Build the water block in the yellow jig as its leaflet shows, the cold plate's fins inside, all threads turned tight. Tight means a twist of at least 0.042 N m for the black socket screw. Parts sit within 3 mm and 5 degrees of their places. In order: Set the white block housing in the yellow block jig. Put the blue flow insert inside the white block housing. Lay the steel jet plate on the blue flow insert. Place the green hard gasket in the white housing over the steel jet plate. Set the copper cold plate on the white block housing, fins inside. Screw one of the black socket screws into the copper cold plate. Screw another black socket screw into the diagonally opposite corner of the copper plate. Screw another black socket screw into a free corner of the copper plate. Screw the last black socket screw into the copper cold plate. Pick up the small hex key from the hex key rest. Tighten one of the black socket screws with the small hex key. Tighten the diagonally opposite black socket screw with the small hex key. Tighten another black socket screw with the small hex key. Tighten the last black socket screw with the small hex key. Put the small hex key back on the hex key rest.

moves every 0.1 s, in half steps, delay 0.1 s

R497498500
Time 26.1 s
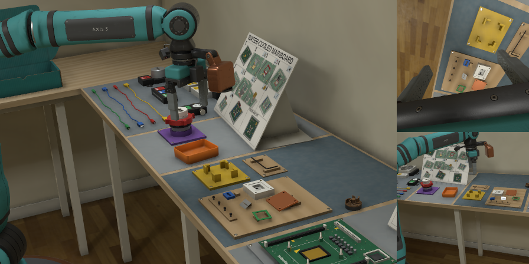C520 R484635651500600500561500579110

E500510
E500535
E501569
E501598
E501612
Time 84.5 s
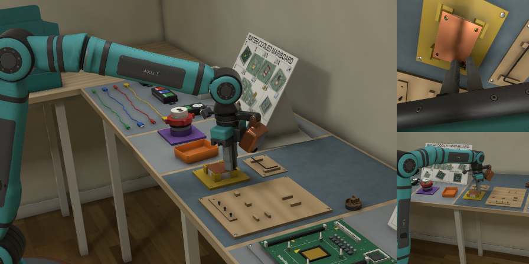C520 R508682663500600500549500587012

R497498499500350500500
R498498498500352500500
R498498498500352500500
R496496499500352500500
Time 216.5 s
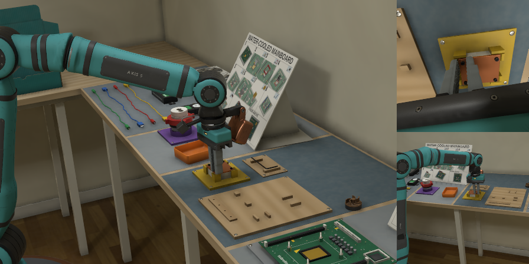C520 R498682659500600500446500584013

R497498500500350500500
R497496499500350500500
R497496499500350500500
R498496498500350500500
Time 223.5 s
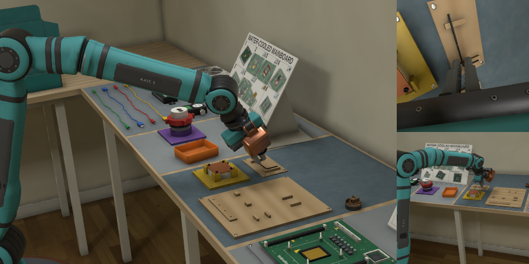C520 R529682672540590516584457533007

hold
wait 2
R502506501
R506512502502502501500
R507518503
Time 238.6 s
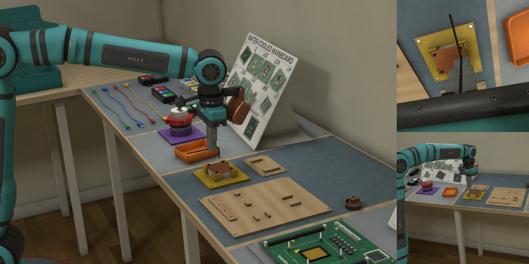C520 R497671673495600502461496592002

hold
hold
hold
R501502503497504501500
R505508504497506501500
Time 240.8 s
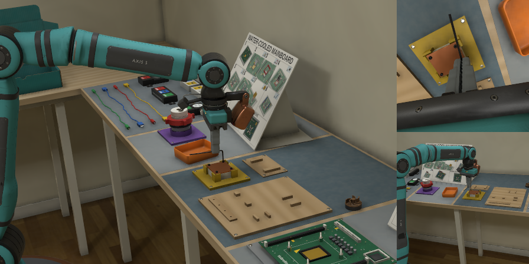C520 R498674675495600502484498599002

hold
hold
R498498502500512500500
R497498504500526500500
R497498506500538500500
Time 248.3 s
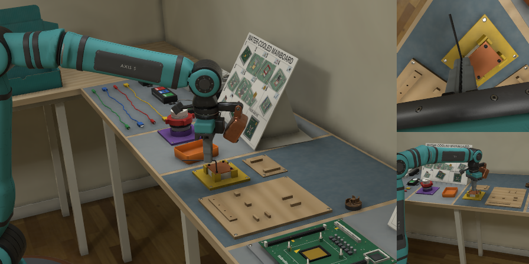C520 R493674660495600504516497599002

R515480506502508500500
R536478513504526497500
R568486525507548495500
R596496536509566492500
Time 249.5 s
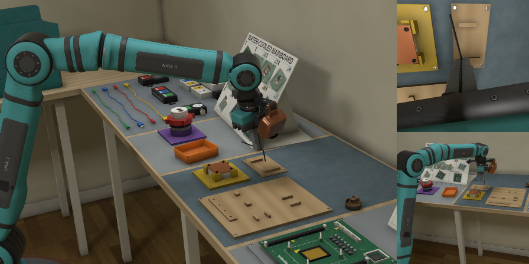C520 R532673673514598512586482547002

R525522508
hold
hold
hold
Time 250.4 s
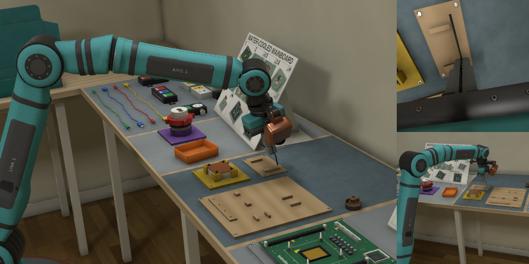C520 R537678675517598512591480536002

R472516489
R472520489
R474526490
R480532492
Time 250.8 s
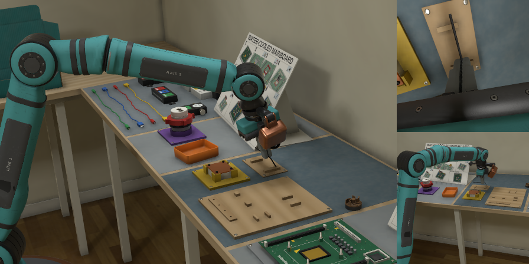C520 R533681674518598513591478536002

R485536494
R487530495
R491520496
R493516497
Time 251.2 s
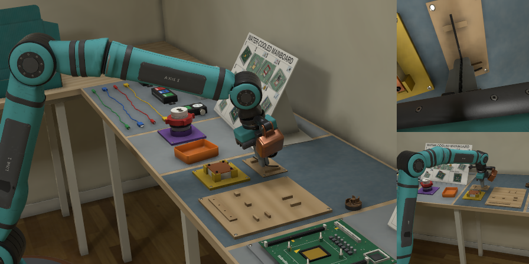C520 R531686673518598513591478536002

hold
hold
hold
hold
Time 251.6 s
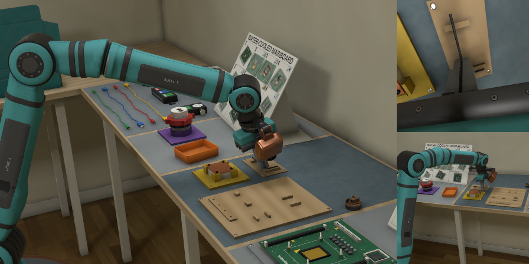C520 R531687673518597513591478535002

R498500499500500500510
R496498499500500500507
R494486498
R491468496
R481444493
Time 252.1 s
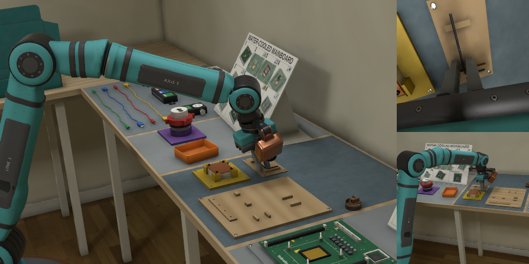C520 R531687672518597513591479535012

R472422489
R465406486
R461396485
R461394485
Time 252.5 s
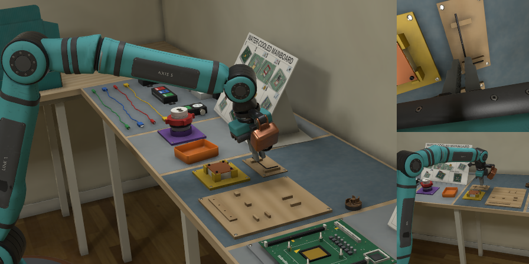C520 R528678671518597513591478535008

R463398485500500500540
R466414487500500500540
R474436490500500500540
R483460493500500500540
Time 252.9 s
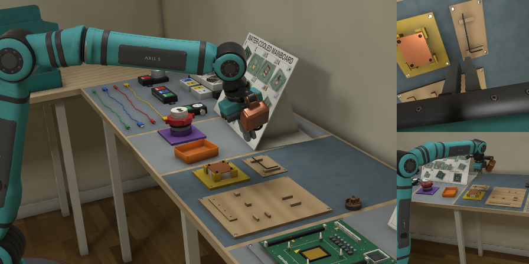C520 R522662669518597513591478535008

R491478496500500500540
R496490500500500500540
R497496501500500500540
R497498501500500500540
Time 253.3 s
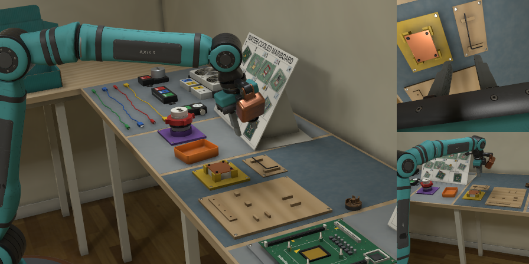C520 R520658668518597513591478535048

R496498499500500500540
R496498499500500500522
hold
hold
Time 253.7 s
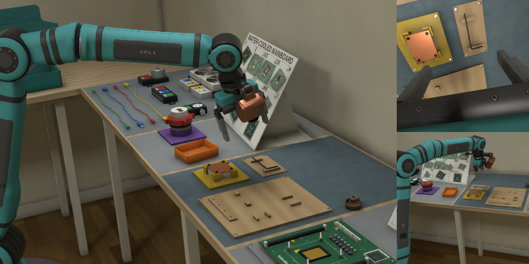C520 R520658668518597513591478535109

hold
hold
hold
hold
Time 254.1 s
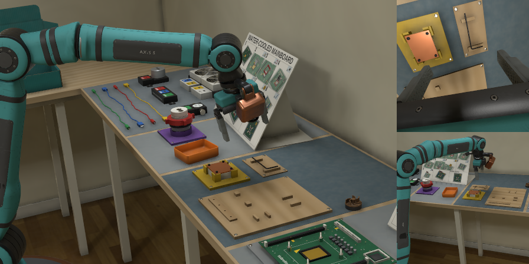C520 R520658668518597513591479535109

hold
hold
hold
hold
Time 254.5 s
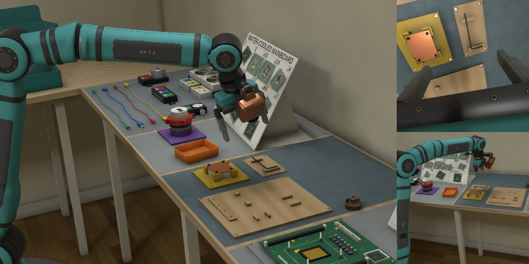C520 R520658668518597513591479535109

done
